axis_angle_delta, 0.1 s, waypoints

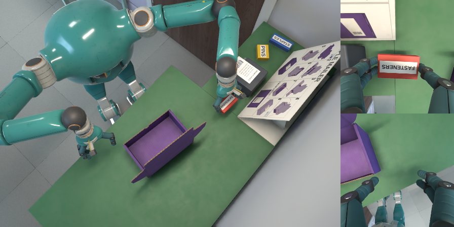R 473 -164 136, 21 -2 -98, -11 -99 0, 83, tips 0 -50 146, 12 51 147, -12 50 147. L 547 362 78, 20 5 -98, 24 -97 0, 81, tips 0 52 145, 12 -47 147, -12 -47 147. Base. Camera 813 -14 1159, -30 13 -95, 51 86 -4

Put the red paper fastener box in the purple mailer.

right position: 0.0 0.0 0.0; gripper: 8.0; thumb: 0.0 0.0 0.0; index: 0.0 -0.4 0.0; middle: 0.0 -0.5 0.0
left position: -1.0 -3.1 0.9; rotation: 0.00 0.00 -1.00 13.5; gripper: 6.7; thumb: 0.0 -0.6 0.0; index: 0.0 0.6 0.0; middle: 0.0 0.5 0.0
base: 0.0 0.0 0.0
